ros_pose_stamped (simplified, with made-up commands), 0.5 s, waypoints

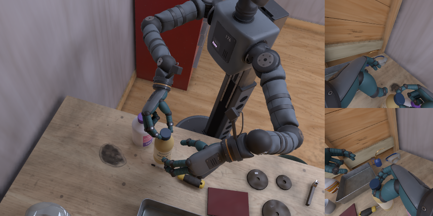R 500 231 1143, -4 81 -59, 100 4 -1, 26, tips 16 24 124, 24 67 126, 7 64 125, -10 43 56, -22 42 51. L 524 338 1219, 31 -70 -64, -92 -39 -3, 64, tips 15 -8 124, 24 -86 125, 6 -86 125, -10 -40 66, -22 -39 59. Camera 753 588 1932, -31 -46 -83, -88 47 6
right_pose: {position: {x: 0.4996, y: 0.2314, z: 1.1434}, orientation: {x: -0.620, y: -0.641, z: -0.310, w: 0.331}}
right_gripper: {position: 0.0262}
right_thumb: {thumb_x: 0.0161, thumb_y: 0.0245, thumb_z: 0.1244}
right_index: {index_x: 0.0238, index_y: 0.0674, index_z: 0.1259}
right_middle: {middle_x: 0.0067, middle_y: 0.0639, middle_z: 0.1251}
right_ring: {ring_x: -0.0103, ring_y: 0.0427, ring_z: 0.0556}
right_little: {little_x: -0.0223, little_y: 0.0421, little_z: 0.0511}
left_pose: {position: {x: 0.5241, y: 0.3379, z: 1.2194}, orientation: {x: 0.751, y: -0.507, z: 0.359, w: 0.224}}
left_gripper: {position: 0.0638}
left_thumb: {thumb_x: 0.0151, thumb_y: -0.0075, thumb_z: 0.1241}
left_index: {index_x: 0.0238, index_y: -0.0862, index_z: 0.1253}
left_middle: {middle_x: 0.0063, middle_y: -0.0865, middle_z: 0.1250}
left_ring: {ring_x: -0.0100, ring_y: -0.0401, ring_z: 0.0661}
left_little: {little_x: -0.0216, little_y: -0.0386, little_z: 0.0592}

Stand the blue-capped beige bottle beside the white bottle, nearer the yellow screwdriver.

right_pose: {position: {x: 0.4055, y: 0.2128, z: 1.0991}, orientation: {x: -0.582, y: -0.675, z: -0.290, w: 0.348}}
right_gripper: {position: 0.0114}
right_thumb: {thumb_x: 0.0206, thumb_y: 0.0608, thumb_z: 0.1102}
right_index: {index_x: 0.0213, index_y: 0.0469, index_z: 0.1188}
right_middle: {middle_x: 0.0051, middle_y: 0.0479, middle_z: 0.1177}
right_ring: {ring_x: -0.0106, ring_y: 0.0421, ring_z: 0.0560}
right_little: {little_x: -0.0217, little_y: 0.0417, little_z: 0.0512}
left_pose: {position: {x: 0.5239, y: 0.3376, z: 1.2194}, orientation: {x: 0.751, y: -0.507, z: 0.359, w: 0.224}}
left_gripper: {position: 0.0637}
left_thumb: {thumb_x: 0.0152, thumb_y: -0.0075, thumb_z: 0.1241}
left_index: {index_x: 0.0235, index_y: -0.0865, index_z: 0.1250}
left_middle: {middle_x: 0.0058, middle_y: -0.0859, middle_z: 0.1250}
left_ring: {ring_x: -0.0100, ring_y: -0.0399, ring_z: 0.0656}
left_little: {little_x: -0.0213, little_y: -0.0386, little_z: 0.0593}
